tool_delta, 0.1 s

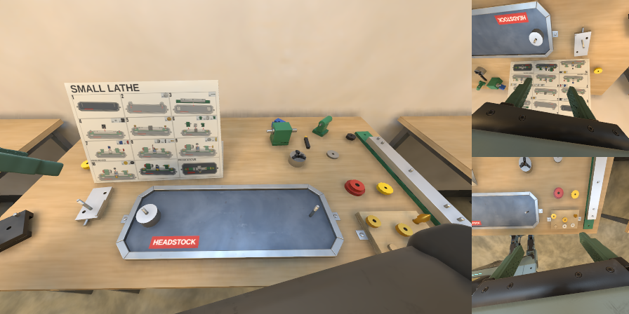R 334 81 163, 0 100 0, 98 0 22, 110. L -317 184 164, 15 86 49, -96 0 29, 70. Base. Head -13 46. Camera 440, 0 72 69, 100 0 0

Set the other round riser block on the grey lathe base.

R500499500500500500500 L501501500 B504514489
